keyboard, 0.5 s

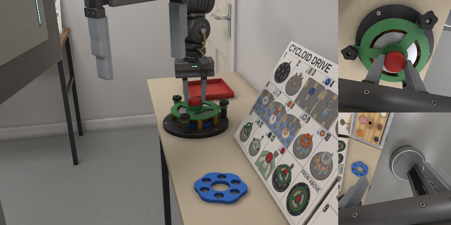R -39 134 505, 0 100 0, -74 0 -68, 110. L 56 427 1125, 0 100 0, -100 0 -4, 39. Base. Camera 511, -2 38 92, 100 5 0

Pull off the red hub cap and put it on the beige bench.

L> a19 r24 s66 x39
